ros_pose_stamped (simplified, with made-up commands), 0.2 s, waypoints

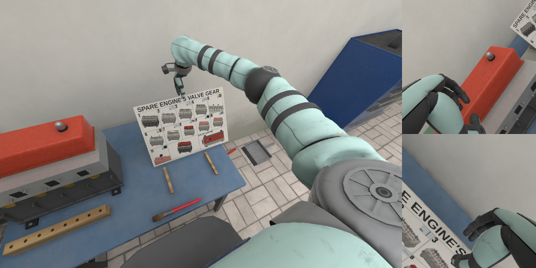R 643 -215 977, -34 1 -94, 94 -4 -34, 34, tips 13 16 104, 17 63 106, 3 63 105. L 437 330 1104, 0 0 -100, -98 21 0, 12, tips 15 -22 90, 14 -56 92, 5 -37 62. Base. Head -26 47. Camera 113 -34 1397, 55 -30 -78, -44 -90 4
right_pose: {position: {x: 0.6435, y: -0.2145, z: 0.9769}, orientation: {x: -0.712, y: -0.681, z: 0.121, w: 0.125}}
right_gripper: {position: 0.0338}
right_thumb: {thumb_x: 0.0127, thumb_y: 0.0164, thumb_z: 0.1044}
right_index: {index_x: 0.0175, index_y: 0.0629, index_z: 0.1056}
right_middle: {middle_x: 0.0034, middle_y: 0.0628, middle_z: 0.1055}
left_pose: {position: {x: 0.4366, y: 0.3301, z: 1.1040}, orientation: {x: 0.630, y: -0.776, z: 0.003, w: 0.000}}
left_gripper: {position: 0.0123}
left_thumb: {thumb_x: 0.0147, thumb_y: -0.0217, thumb_z: 0.0901}
left_index: {index_x: 0.0143, index_y: -0.0564, index_z: 0.0915}
left_middle: {middle_x: 0.0054, middle_y: -0.0368, middle_z: 0.0621}
base: {forward: 0.0000, left: 0.0000, turn_left: 0.000}
head: {pan: -0.454, tilt: 0.814}

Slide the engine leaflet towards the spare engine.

right_pose: {position: {x: 0.6383, y: -0.2140, z: 0.9622}, orientation: {x: -0.711, y: -0.681, z: 0.118, w: 0.126}}
right_gripper: {position: 0.0335}
right_thumb: {thumb_x: 0.0130, thumb_y: 0.0164, thumb_z: 0.1040}
right_index: {index_x: 0.0174, index_y: 0.0625, index_z: 0.1049}
right_middle: {middle_x: 0.0034, middle_y: 0.0627, middle_z: 0.1055}
left_pose: {position: {x: 0.4367, y: 0.3303, z: 1.1040}, orientation: {x: 0.630, y: -0.776, z: 0.003, w: 0.000}}
left_gripper: {position: 0.0124}
left_thumb: {thumb_x: 0.0148, thumb_y: -0.0214, thumb_z: 0.0902}
left_index: {index_x: 0.0140, index_y: -0.0563, index_z: 0.0915}
left_middle: {middle_x: 0.0054, middle_y: -0.0369, middle_z: 0.0622}
base: {forward: 0.0000, left: -0.0002, turn_left: 0.000}
head: {pan: -0.453, tilt: 0.815}
